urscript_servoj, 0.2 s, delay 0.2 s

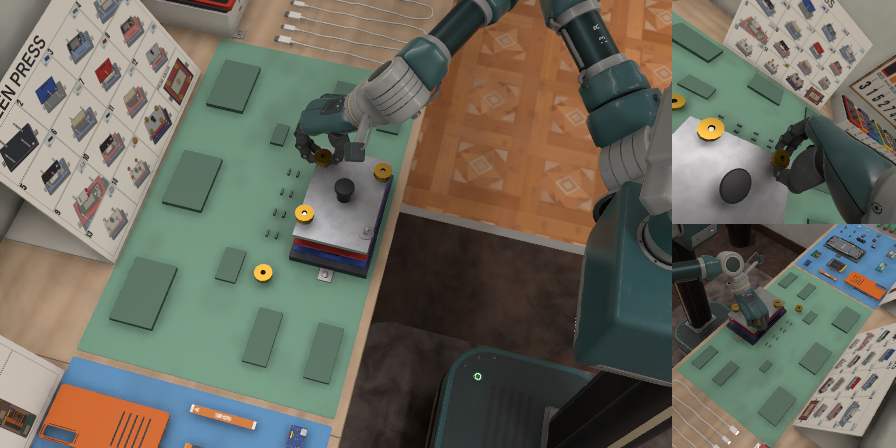R joints 119 52 -114 120 -111 73 -100, 525 -152 87, -1 0 -100, 99 -15 -1, 19, tips 11 29 124, 24 64 125, 5 63 124, -9 40 62, -21 40 55. Torso joints 589. Base. Camera 351 498 1051, 11 -48 -87, -97 -26 2
servoj([2.0708, 0.9086, -1.9810, 2.0954, -1.9455, 1.2664, -1.7405])
rq_move(205)
set_thumb([0.011, 0.029, 0.124])
set_index([0.024, 0.064, 0.125])
set_middle([0.005, 0.063, 0.124])
set_ring([-0.009, 0.040, 0.062])
set_little([-0.021, 0.040, 0.055])
set_torso([0.589])
set_base([0.000, 0.000, 0.0000])

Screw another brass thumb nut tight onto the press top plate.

servoj([2.0416, 0.6196, -1.9835, 1.9029, -1.7515, 1.7430, -0.9201])
rq_move(243)
set_thumb([0.019, 0.049, 0.117])
set_index([0.022, 0.053, 0.122])
set_middle([0.006, 0.057, 0.122])
set_ring([-0.009, 0.040, 0.059])
set_little([-0.021, 0.040, 0.053])
set_base([0.000, 0.000, -0.0001])
